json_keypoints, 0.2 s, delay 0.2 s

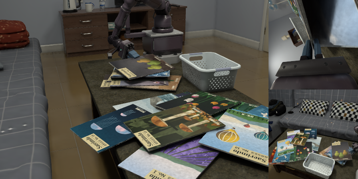R 203 -241 88, 78 45 -44, -43 -13 -89, 10. Camera 1714 -707 503, -90 27 -35, 30 95 -3
{"arm": {"points": [110.0, -295.5, 140.4, 209.7, -239.0, 101.6, 196.8, -242.8, 74.7]}}

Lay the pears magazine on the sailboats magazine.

{"arm": {"points": [112.2, -295.3, 135.3, 207.7, -239.3, 87.9, 198.4, -241.9, 70.4]}}
